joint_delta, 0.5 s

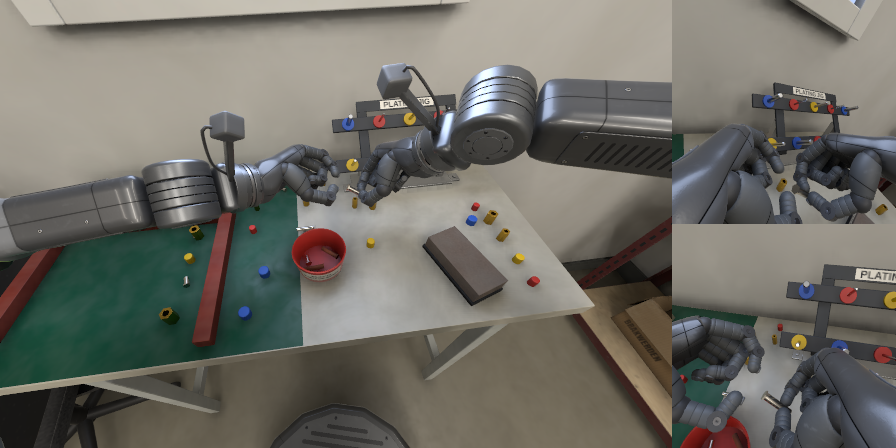R joints 121 35 -102 111 89 -49 87, 478 14 101, -25 51 -82, 97 13 -21, 0, tips 18 37 106, 19 54 107, 6 45 63, -10 43 55, -22 42 51. L joints 94 59 -83 131 43 -37 120, 481 47 125, 9 -87 -49, -100 -8 -4, 11, tips 17 -29 106, 18 -66 108, 6 -44 74, -10 -40 66, -21 -39 60. Torso joints 180. Base. Camera 161 11 407, 64 9 -76, 12 -99 -2

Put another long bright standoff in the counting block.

R499500500500499501501500t501505498i501495497m500500500r500499500l500500500 L498488494485515517488499t500500500i500500500m500500500r500500500l500500500 B500500500
